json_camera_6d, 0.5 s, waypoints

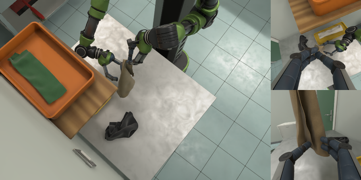R -86 -74 1233, 59 79 -13, -80 57 -16, 24, tips 0 -21 145, 12 20 146, -12 20 146. L -20 -127 1015, -48 54 69, -36 -84 41, 0, tips 0 6 145, 12 -3 147, -12 -4 147. Base. Camera 2141, 0 -28 -96
{"right": {"position": [-0.086, -0.074, 1.233], "rotation": [0.053, -0.203, -0.978, -0.803, 0.574, -0.163], "gripper": 0.024, "thumb": [0.000, -0.021, 0.145], "index": [0.012, 0.020, 0.146], "middle": [-0.012, 0.020, 0.146]}, "left": {"position": [-0.020, -0.127, 1.015], "rotation": [-0.801, 0.056, -0.596, -0.361, -0.839, 0.407], "gripper": 0.000, "thumb": [0.000, 0.006, 0.145], "index": [0.012, -0.003, 0.147], "middle": [-0.012, -0.004, 0.147]}, "base": [0.000, 0.000, 0.000]}

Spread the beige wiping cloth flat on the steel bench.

{"right": {"position": [-0.086, -0.074, 1.233], "rotation": [0.053, -0.203, -0.978, -0.803, 0.574, -0.163], "gripper": 0.024, "thumb": [0.000, -0.021, 0.146], "index": [0.012, 0.020, 0.147], "middle": [-0.012, 0.020, 0.147]}, "left": {"position": [-0.020, -0.127, 1.015], "rotation": [-0.802, 0.056, -0.595, -0.361, -0.839, 0.407], "gripper": 0.000, "thumb": [0.000, -0.019, 0.130], "index": [0.012, 0.017, 0.136], "middle": [-0.012, 0.018, 0.135]}, "base": [0.000, 0.000, 0.000]}
